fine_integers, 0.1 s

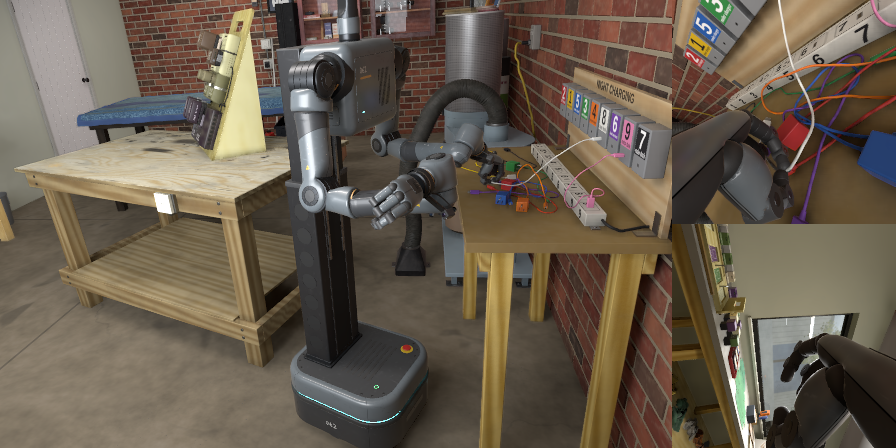R 385 -487 1055, -59 -65 -49, 45 -76 47, 16, tips 17 24 107, 26 69 109, 6 44 75, -13 40 67. L 378 307 890, -10 15 -98, -40 -91 -10, 0, tips 17 -39 106, 24 -50 108, 6 -44 66, -13 -42 58. Base. Camera 843 -1241 1438, -54 75 -39, 83 56 -8
38522,-48736,105517,22384,2985,-10150,1605,1723,2383,10732,2599,6903,10875,560,4372,7494,-1309,4018,6692,37813,30689,88973,-29413,6091,2002,0,1664,-3912,10639,2420,-4975,10754,560,-4403,6644,-1342,-4180,5838,0,0,0

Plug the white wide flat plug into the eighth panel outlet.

38503,-48732,105521,22382,2985,-10151,1598,1716,2392,10728,2565,6941,10871,560,4412,7461,-1311,4018,6703,37814,30688,88978,-29413,6092,2001,1367,1765,-2438,10761,2626,-6850,10875,560,-4451,7252,-1349,-4030,6628,0,0,2
